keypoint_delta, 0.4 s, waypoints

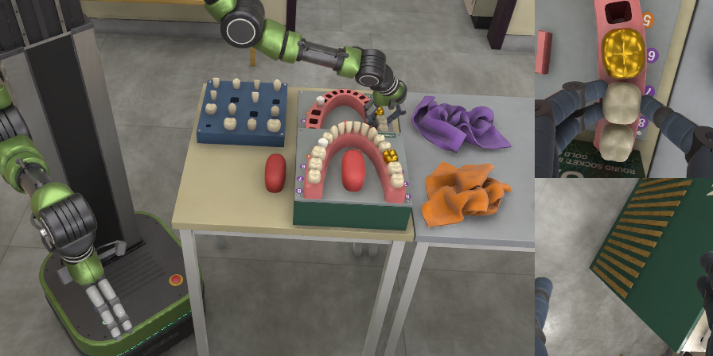R -292 991 610, 33 85 -41, 52 -53 -67, 126, tips 0 -75 146, 12 74 147, -12 74 147. L 338 1092 1323, -1 97 24, 100 0 6, 26, tips 0 20 145, 12 -22 146, -12 -23 146. Base. Camera 1153, 1 71 70, 100 -1 0

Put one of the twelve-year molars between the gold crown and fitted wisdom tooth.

R503500500499500501500500501 L499497500503501500494501499t500503500i500497500m500497500 B500500500
